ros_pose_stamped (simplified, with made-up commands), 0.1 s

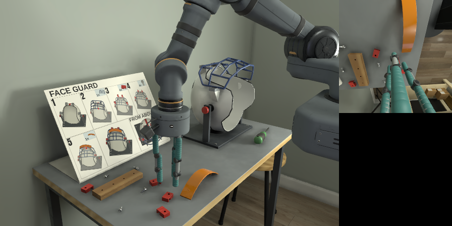R 434 234 58, 0 1 -100, -72 -69 -1, 40. Camera -15 760 472, 62 -72 -31, -76 -65 0
pose: {position: {x: 0.4345, y: 0.2341, z: 0.0579}, orientation: {x: -0.920, y: 0.393, z: 0.001, w: 0.003}}
gripper: {position: 0.0395}

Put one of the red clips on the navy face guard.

pose: {position: {x: 0.4331, y: 0.2342, z: 0.0449}, orientation: {x: -0.918, y: 0.397, z: 0.001, w: 0.003}}
